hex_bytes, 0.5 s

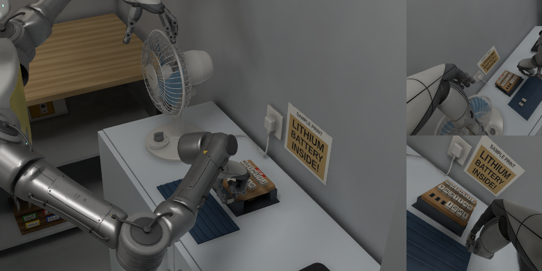R 81 1105 1349, 0 100 0, 89 0 46, 5, tips 16 35 134, 17 65 135, 7 47 72, -11 45 62. L -136 742 1561, 0 100 0, -99 0 -16, 104, tips 9 10 133, 25 -112 135, 6 -113 135, -11 -113 131. Base. Camera 1990, 0 56 83, 100 -1 0

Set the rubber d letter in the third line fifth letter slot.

C26A2C7737FC80A7FEFFF8008008008008008008028117C57FF8137EA7F67FE802800800800000800800800800800800800800800800800800800800800
